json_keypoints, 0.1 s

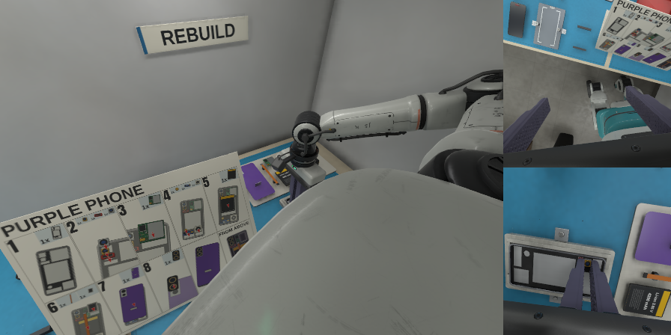R 267 -457 32, -6 2 -100, 92 -39 -6, 10. L 329 176 509, 0 0 -100, 0 -100 0, 128. Base. Head -51 44. Camera 122 -64 562, 45 -56 -69, -78 -63 0
{"right": {"points": [273.6, -459.2, 151.7, 252.8, -451.3, 32.8, 280.8, -463.1, 31.1]}, "left": {"points": [328.6, 176.3, 629.3, 328.6, 102.5, 509.2, 328.5, 250.5, 509.4]}, "base": [0.0, 0.0, 0.000], "head": [-0.891, 0.768]}

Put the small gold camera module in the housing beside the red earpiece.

{"right": {"points": [273.5, -459.2, 151.9, 251.0, -450.5, 33.1, 282.6, -463.8, 31.1]}, "base": [-0.3, 0.0, 0.000]}
